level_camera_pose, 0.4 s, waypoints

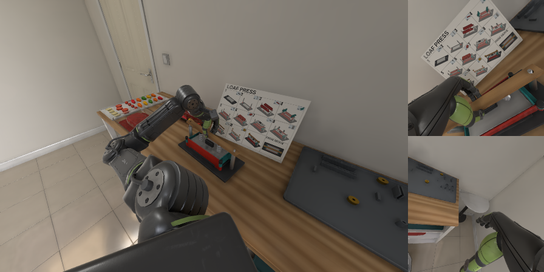R 339 133 -272, 0 100 0, 94 0 33, 96, tips 15 -12 123, 21 106 124, 4 106 125, -13 107 122, -28 104 102. L 27 366 502, -3 100 4, -71 1 -70, 23, tips 15 -27 125, 24 -64 126, 6 -65 125, -10 -43 56, -22 -42 51. Base. Head 71 37. Camera 498, 0 61 80, 100 0 0
R585533182500600500594500533096t500500500i500500500m500500500r500500500l500500500 L507592375497600504429501430023t500500500i500500500m500500500r500500500l500500500 B500500500 E500500

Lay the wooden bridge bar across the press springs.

L507593375498600502429500429009t502481494i498512496m500508497r500501500
